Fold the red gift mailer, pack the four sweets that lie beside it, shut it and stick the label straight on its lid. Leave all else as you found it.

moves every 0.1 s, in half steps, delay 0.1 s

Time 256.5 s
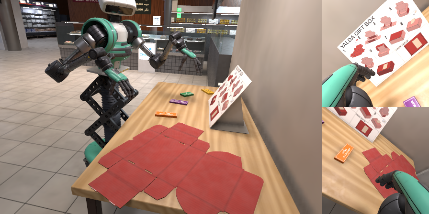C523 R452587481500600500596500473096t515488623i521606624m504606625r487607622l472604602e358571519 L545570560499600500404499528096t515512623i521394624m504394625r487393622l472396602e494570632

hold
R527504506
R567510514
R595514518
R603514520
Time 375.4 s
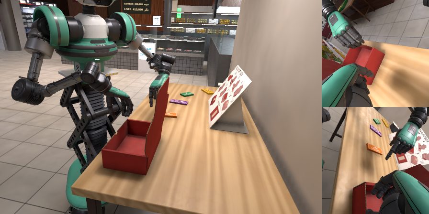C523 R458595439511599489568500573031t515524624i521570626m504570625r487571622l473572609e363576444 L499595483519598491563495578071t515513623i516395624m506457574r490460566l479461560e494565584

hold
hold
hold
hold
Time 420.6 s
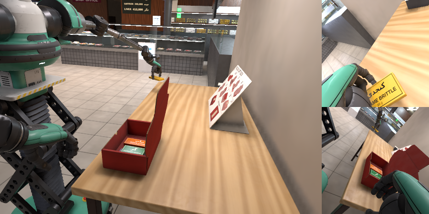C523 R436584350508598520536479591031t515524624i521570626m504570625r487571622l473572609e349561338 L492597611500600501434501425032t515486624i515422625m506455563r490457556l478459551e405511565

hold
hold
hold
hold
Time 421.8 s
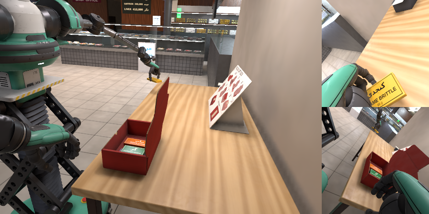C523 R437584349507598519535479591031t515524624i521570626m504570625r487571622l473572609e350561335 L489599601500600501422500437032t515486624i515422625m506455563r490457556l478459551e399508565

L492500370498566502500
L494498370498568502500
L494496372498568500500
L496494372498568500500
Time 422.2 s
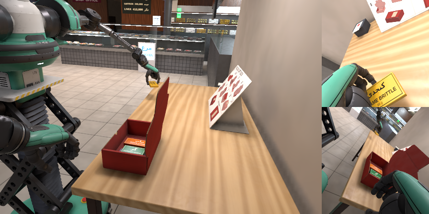C523 R437584349508598519535479591031t515524624i521570626m504570625r487571622l473572609e350561335 L488599573500600501402500480032t515486624i515422625m506455563r490457556l478459551e395502565

L496490370498568500500
L496490368498568500500
L496490368498566500500
L498490368498564500500
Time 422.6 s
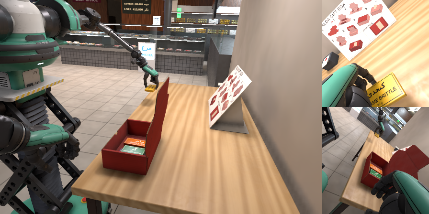C523 R437584349508598519535479591031t515524624i521570626m504570625r487571622l473572609e350561335 L487597547500600501404500528032t515486624i515422625m506455563r490457556l478459551e395502565

L496492368498562500500
L496492368500560500500
L494494368500556500500
L494496368498554502500
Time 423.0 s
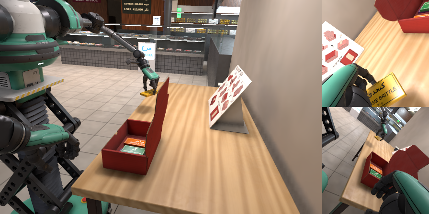C523 R437584349508598519535479591031t515524624i521570626m504570625r487571622l473572609e350561335 L486596519500600501426500568032t515486624i515422625m506455563r490457556l478459551e401508564

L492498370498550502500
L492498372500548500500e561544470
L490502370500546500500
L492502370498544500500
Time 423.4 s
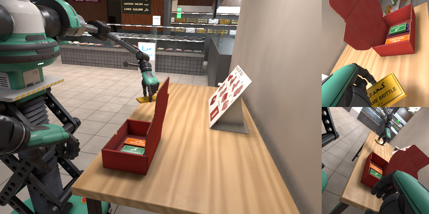C523 R437584349508598519535479591031t515524624i521570626m504570625r487571622l473572609e350561335 L484596491500600501457499590032t515486624i515422625m506455563r490457556l478459551e412518560

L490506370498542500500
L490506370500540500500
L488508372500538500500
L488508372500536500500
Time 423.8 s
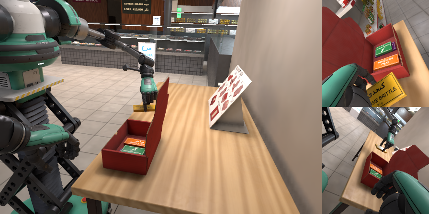C523 R437584349508598519535479591031t515524624i521570626m504570625r487571622l473572609e350561335 L482597463500600500487500599032t515486624i515422625m506455563r490457556l478459551e427529547

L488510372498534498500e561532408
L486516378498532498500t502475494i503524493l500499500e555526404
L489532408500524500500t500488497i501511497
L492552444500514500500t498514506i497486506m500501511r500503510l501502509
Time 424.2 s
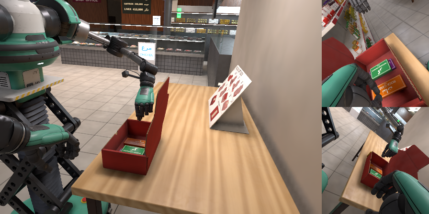C523 R437584349508598519535479591031t515524624i521570626m504570625r487571622l473572609e350560335 L480599436500600500513500599000t517460619i518448620m506455563r490457556l478458551e440537528

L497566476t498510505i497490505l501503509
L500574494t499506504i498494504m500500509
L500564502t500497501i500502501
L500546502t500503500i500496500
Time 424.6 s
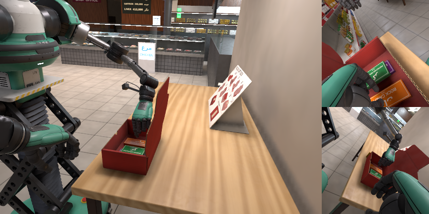C523 R437584349508598519535479591031t515524624i521570626m504570625r487571622l473572609e350560335 L479613428499600500520500598006t515469624i515439625m507456573r490460565l479461559e442543518

L500524500t500510500i500489500
Lt500515500i500484500
Lt499521500i499478500
Lt499520500i499472499
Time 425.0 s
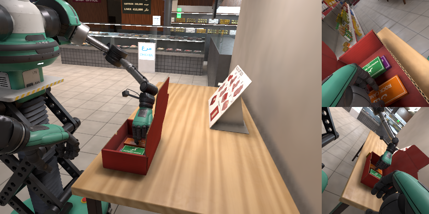C523 R437584349508598519535479591031t515524624i521570626m504570625r487571622l473572609e350560335 L479619428500600500519500598016t515476625i516433625m507456574r490460566l479461560e441546517

Lt500513500
Lt500505500i500495500
Li500503501
L500492500i500505501
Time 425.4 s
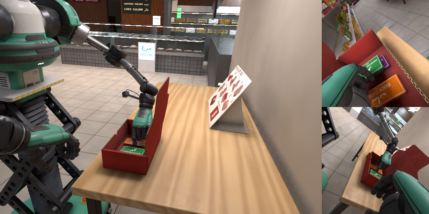C523 R437584349508598519535479591031t515524624i521570626m504570625r487571622l473572609e350561335 L479619429500600500519500598048t515495625i515407625m507456574r490460566l479461560e441546517

L500456500
L500418500e513464524
L500398500e515456526
L498404500e513460520
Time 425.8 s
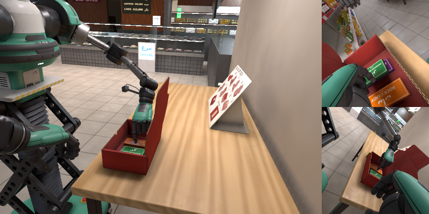C523 R437584349508598520535479591031t515524624i521570626m504570625r487571622l473572609e350561335 L479610428500600500519500598045t515494625i515412625m507456574r490460566l479461560e442542520

L500440500
L500478500
hold
hold
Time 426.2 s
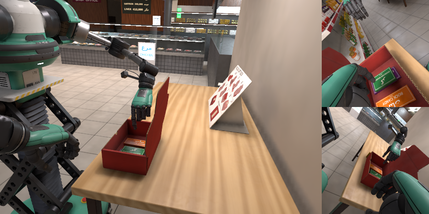C523 R437584349508598519535479591031t515524624i521570626m504570625r487571622l473572609e350561335 L479597429500600500519500598045t515494625i515412625m507456574r490460566l479461560e443537522

L502494554482496503500t500499500i500502500
L501492606464490507500t500493500i500508500
L500506632456492507500t500490500i500512500
L500526624458496507500t500490500i500511500
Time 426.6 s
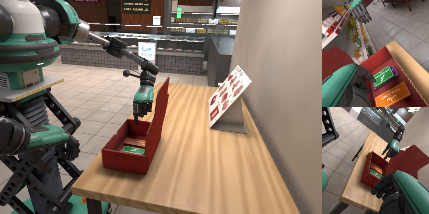C523 R437584348507598520535479591031t515524624i521570626m504570625r487571622l473572609e350561335 L479596438498599488516512598042t515492625i515415626m507456574r490460566l479461560e437538533

L501548594468498505500t500491500i500511500
L502560558478500505500t500491500i500506500
L501556524t500500499
L498544504t501491498i501512497m500500498r500500499l500500498e502516488
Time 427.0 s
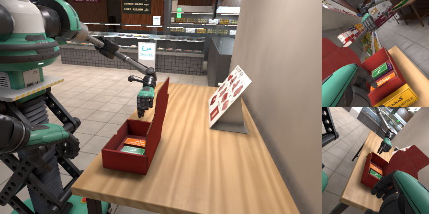C523 R437584349508598519535479591031t515524624i521570626m504570625r487571622l473572609e350561335 L479604458495593464513536592022t514480625i515429626m507456574r490460566l479461560e424542543

L498526494500500500500t501500500i500502500m499500500r500500501l500500499e504506492
L498508488t501492499i501507499m500500499r500500499l500500499
L496500484t500501501i500495501m500500501r500500501l500500501
L495500482
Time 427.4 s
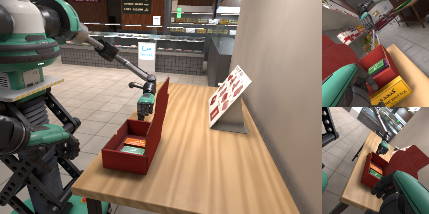C523 R437584349508598519535479591031t515524624i521570626m504570625r487571622l473572609e350561335 L479610457494593463513538592015t515476624i516434625m506456573r490460566l479461559e425544541

L495500482i499493501
L498500484i499495501
L498500490i499496501
Li499497500
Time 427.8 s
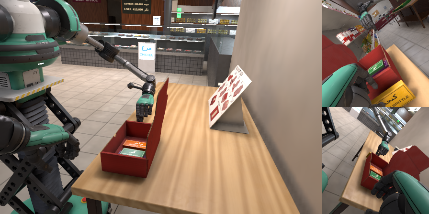C523 R437584349508598519535479591031t515524624i521570626m504570625r487571622l473572609e350561335 L478610454494593463513537592018t515476625i515430625m506456574r490460566l478461560e425545540

hold
hold
L494504500516496498500t500496500i500503500
L490508502532494495500t500494500i500505500
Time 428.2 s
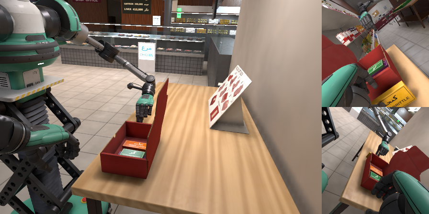C523 R437584349508598519535479591031t515524624i521570626m504570625r487571622l473572609e350561335 L478611453495593464513536592019t515477625i515429625m506456574r490460566l478461560e425545540

L488516502534496495500t500495500i500505500
L492518500528498495500t500496499i501504499r500500499
L496512500516500498500t501489497i502511497m500500498r500500497l501500498
Lt500498499i500503499m500501500r500500499l501500500
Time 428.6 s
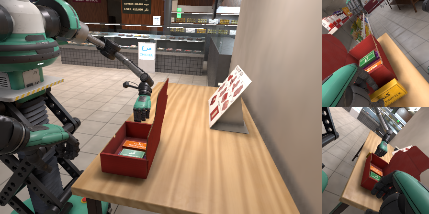C523 R437584349508598519535479591031t515524624i521570626m504570625r487571622l473572609e350561335 L476614454499599485511515598009t515470624i516435625m506456574r490460566l478461560e428541541

Lt500495499i500505499m500500499r500500499l500500499
L500500500t501490497i501509497m500500497r500499498l500500498
Lt502481493i503518493m500500497r500500497
Lt502481493i503518493m500500497r500500497l501499497
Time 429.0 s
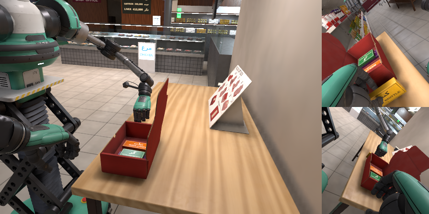C523 R437584349508598519535479591031t515524624i521570626m504570625r487571622l473572609e350561335 L476614454499599486512514598001t516465623i516441623m507456571r490459563l479461557e428541541

Lt501481493i503519493m500500497r500500497
Lm500500497r500500497l501499498
Lt502480492i504519492m500500497r500500497l500500498
Lt502479492i504520492m500500497l500500498
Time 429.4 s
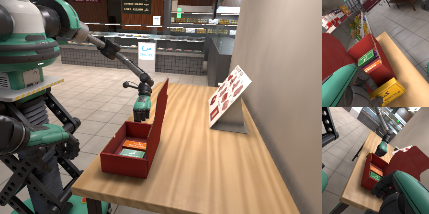C523 R437584349508598519535479591031t515524624i521570626m504570625r487571622l473572609e350561335 L476614454499599486512514598000t516464623i516442624m507456568r490460560l479460554e428541540

Lm500500497r500499497l500500498
hold
Lt505478491i495520490m500499498l500499499
Lt507478491i494520490r499499499l500499499
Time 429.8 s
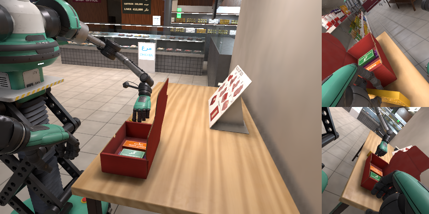C523 R437584349508598519535479591031t515524624i521570626m504570625r487571622l473572609e350561335 L476614454499599486512514598000t512462623i525444624m507456564r490459557l479460552e428541540

Lt510479491m500499498
L498500498
Lt513478491r500499499l500499499
hold
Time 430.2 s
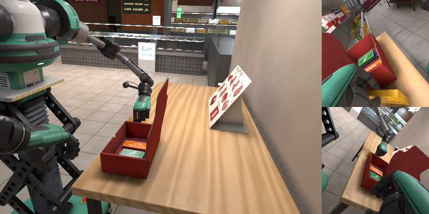C523 R437584349508598519535479591031t515524624i521570626m504570625r487571622l473572609e350561335 L476614454499599486512514598000t511463623i520443624m507455562r490458556l478459551e428541540

hold
L500490500t513477491i500521490r500499500
L500476502502500500500
L504454500508500500500
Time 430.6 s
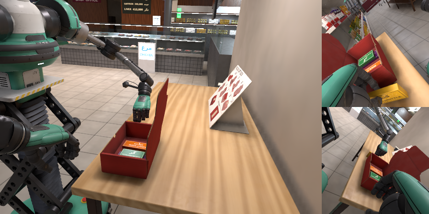C523 R437584349508598519535479591031t515524624i521570626m504570625r487571622l473572609e350561335 L475613454498599486512514598000t516464624i518443624m507455562r490457556l478458551e428541541

L504438496516500500500i503519492e518462505
L506430494522498497500t501476490
L508428492526498497500i502521490
L508428484530500497500t499477490i498524488
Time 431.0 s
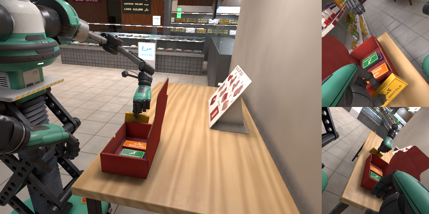C523 R437584349508598519535479591031t515524624i521570626m504570625r487571622l473572609e350560335 L476600454500600499511501599000t522464624i524442625m507455562r490457556l478458551e431534542

L509432478532500497500
L508456486524500497500i504521491
hold
L500498500
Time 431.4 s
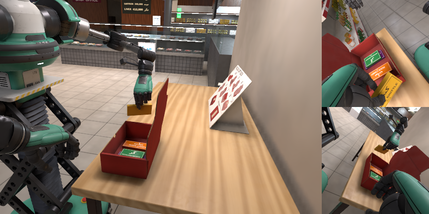C523 R437584349507598520535479591031t515524624i521570626m504570625r487571622l473572609e350560335 L478589452502598517511482598000t521463624i518442625m507455562r490457556l478458551e438529537

Lt500478491i500523489
L500498496500504500500
L499498472506522496500
L498500446510542492500
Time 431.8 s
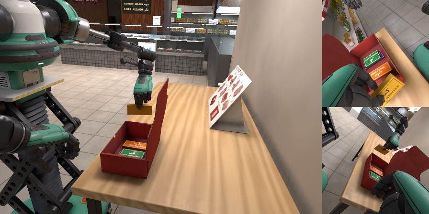C523 R437584349508598519535479591031t515524624i521570626m504570625r487571622l473572609e350560335 L478589451503598518514482597000t520463624i516442625m507455562r490457556l478458551e438529536

L500502430514548492500i504521491
L502504422518542491500
L503512414522526493500e545496391
L505526410524510495500e537496383
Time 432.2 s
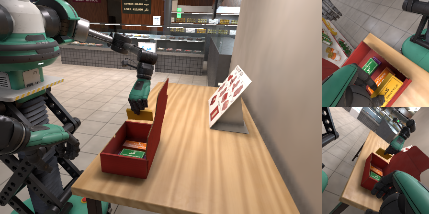C523 R437584349507598519535479591031t515524624i521570626m504570625r487571622l473572609e350560335 L479590436515595526542470586000t520463624i516442625m507455562r490457556l478458551e447531520

L502546432518500495500
L499564462510500496500t500478491i504522490
L498566488504500498500
L498558498
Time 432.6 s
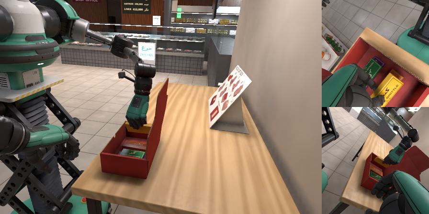C523 R437584349508598520535479591031t515524624i521570626m504570625r487571622l473572609e350561335 L479601424518591537543459580000t520464624i517442625m507455562r490457556l478458551e452532501

L498542500
L500528500t500483494i502517493
L500514500t500494498i500506498
Lt500501500i500499500
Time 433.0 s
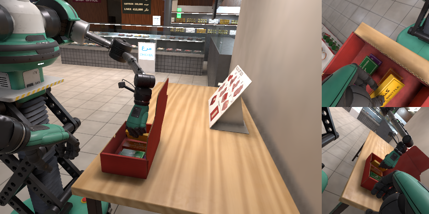C523 R437584349508598519535479591031t515524624i521570626m504570625r487571622l473572609e350561335 L479609424518591537543459581001t519464624i517442625m507455562r490457556l478458551e450537498

Li500499500
Lt500501500i500499500
Lt500502500i500498500
Lt500507500i500495500m500501502r500501501l500501501
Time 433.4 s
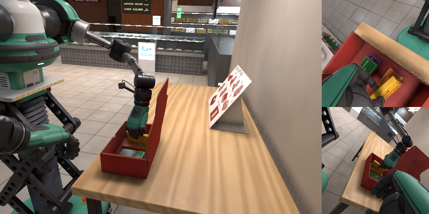C523 R437584349508598519535479591031t515524624i521570626m504570625r487571622l473572609e350561335 L479609424518591537543459581004t519466624i517439625m507455562r490457556l478458551e450537498

Lt498508500i499493500m500501506r500501502
Lt497506500i498495500r500502506l501502505
Lm500500506r500501504l501501504
L500500500t498503500i499498500m500500506r500501506l501501506
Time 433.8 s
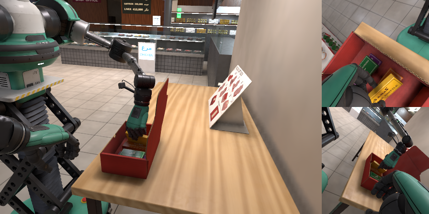C523 R437584349508598519535479591031t515524624i521570626m504570625r487571622l473572609e350561335 L479609424518591537543459581014t517474624i515432625m507456568r490459560l478460554e450537498

L500506498m500500502r500501505
L502514494m499500502l501501503
L502518492m499500502l500500502
L502518492r500500501l500500501
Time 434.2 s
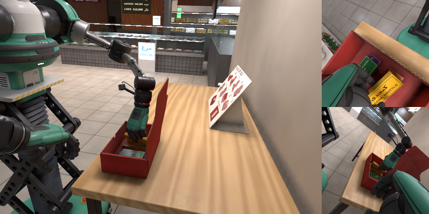C523 R437584349508598519535479591031t515524624i521570626m504570625r487571622l473572609e350561335 L480611423518591537543459581017t515476624i515430625m506456572r490460565l479461559e450537497

L500514490m500500502
L498510488
L496504484
L495500482
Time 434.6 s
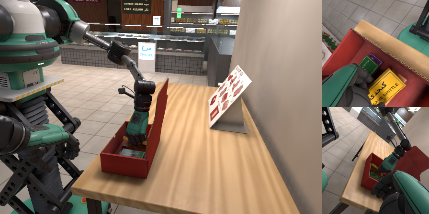C523 R437584349508598519535479591031t515524624i521570626m504570625r487571622l473572609e350561335 L479614421518591537543459581018t515476624i515430625m506457574r490460566l479461559e449539494

L497496482
L498490484
L500468492
L500442506e513470518
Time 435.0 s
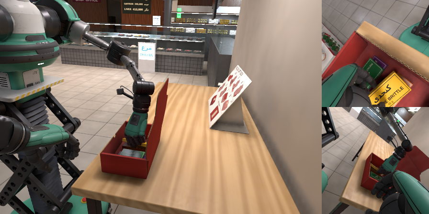C523 R437584349508598519535479591031t515524624i521570626m504570625r487571622l473572609e350561335 L479613417518591537543459581018t515476624i515430625m506457574r490460566l479461559e449539491

L503416522
L505410530
L503440522
hold
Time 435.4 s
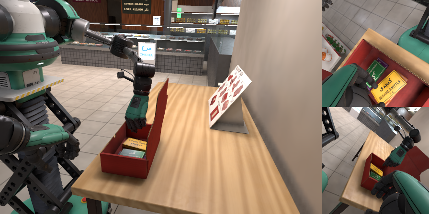C523 R437584349508598519535479591031t515524624i521570626m504570625r487571622l473572609e350560335 L480596422519591536542459581018t515476624i515430625m506457574r490460566l479461559e452532497

L500498500
hold
hold
hold
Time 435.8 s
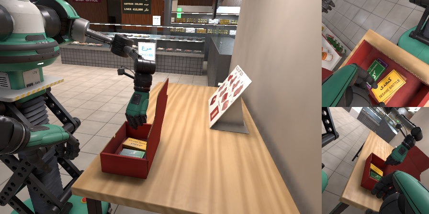C523 R437584349508598520535479591031t515524624i521570626m504570625r487571622l473572609e350560335 L480595422518591537543459581018t515476624i515430625m506457574r490460566l479461559e452531498

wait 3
Lt500501500i500498500m500500501
Lt499509502i501490502m500499511r500500503l500501501
Lt499521502i502478502m499490532r499499525l502503513
Lt500527500i503472499m497462546r497475550l499491538
Lt501526497i502477497m498441537r497446549l493458546
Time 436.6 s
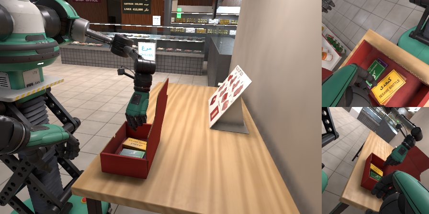C523 R437584349508598519535479591031t515524624i521570626m504570625r487571622l473572609e350560335 L480595422518591537543459581034t514486626i516418628m506456589r490462574l479463563e452531498

Li504487497m499449517r498437527l491438528
Lm500474502r500459505l492449504
Lm500491499r501484498l499474493
Lr500494499l501491495
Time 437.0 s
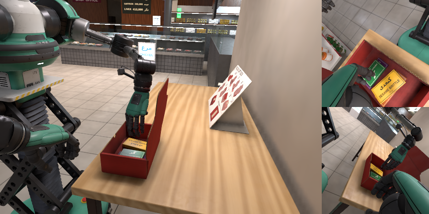C523 R437584349508598519535479591031t515524624i521570626m504570625r487571622l473572609e350560335 L480595422518591537543459581096t515511623i520395624m504396626r487399623l471405607e452531498

R520500501508508508500t500496500i500504500m500504500r500504500l500504500 L500484502496486498500t500495501i500506501m500505499r500504499l502507503
R554502502523522521500 L500456500490462494500t500490501i500511501m500511500r500511500l501511505
R580502506533532533500t500496500 L498432500484444490500t500486501i500512501m500512500r500511500l500511504
R588504505537536535500 L494422496482438491500t499488500i500511500m500512500r500512500l500511501
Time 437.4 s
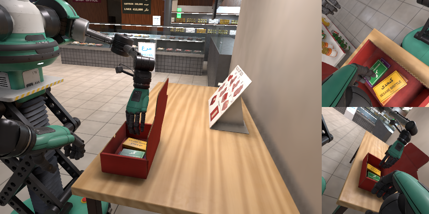C523 R442584349502596527543475587036t515521624i521573626m504573625r487574622l473575609e355561335 L479591422515592536531461587090t516506624i521402626m504400625r488401622l472407608e452530502

R588504505537538535500l500501500 L492414494482438491500t499488500i500511500m500512500r500512500l500512500e499472542
R586506505537538535500 L488408490482438491500t500488500i500510500m500512500r500511500l500510500e501468532
R584506505537538535500 L488406486482438493500t500488500i500511500m500512500r500512500l500504500e503470520
R584508507537538535500 L492408484482438493500t500490500i500511500m500512500r500511500l500503500e504472508
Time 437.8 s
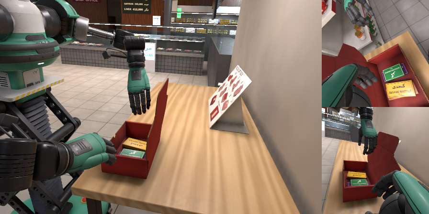C523 R460585351488584553571470563039t515519624i521574626m504574625r487574622l473577609e373562337 L478573420508596528487473595059t515490625i521416626m504416625r488416622l473422609e452525511

R586508507537538535500 L501412482484438492500t500499500i500501500m500501500r500505500l500499500e508470496
R584508507537538537500 L509416480484438492500t501490498i500505499m500503499r500504500l500501500
R584508505535540537500 L519426477484438492500t500498500i500503500m500503500
R582508508535540535500 L531434475482438493500t500496500i500505500m500503500
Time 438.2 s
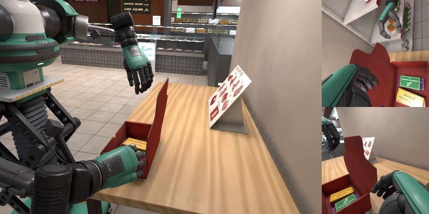C523 R478585353486562577592478534039t515519624i521574626m504574625r487574622l473577609e388561342 L477554416502598518444486582043t515482624i521424625m504423625r488425622l472423609e453518511

R582508508535538535500 L547448475482438493500t501488498i500509499m500505500
R582510510537538535500 L563462474484438492500t500497500i500502500m500501500
R573508516533534531500 L583478474484440492500t500503500i500498500
R557506528525526525500 L601498473484440492500t499507501e506490438
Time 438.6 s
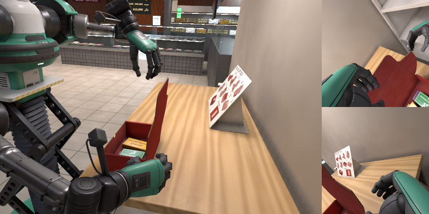C523 R496586355497536593600499504039t515519624i521574626m504574625r487574622l473577609e400557347 L487543410502600506413499549026t516472623i521432625m504429625r488427622l472424609e455515503

R537504545514516516500 L587524479488454492500t500502500i501500500r500505500l500505500
R520502557504508506500 L544552489494476494500t500493499i500505499m500502499l500506500
R508500552 L508572498498492498500t500499500i500502500m500502500r500502500l500501500
R503498528 L492580502t500499500i500501500m500501500r500501500l500502500
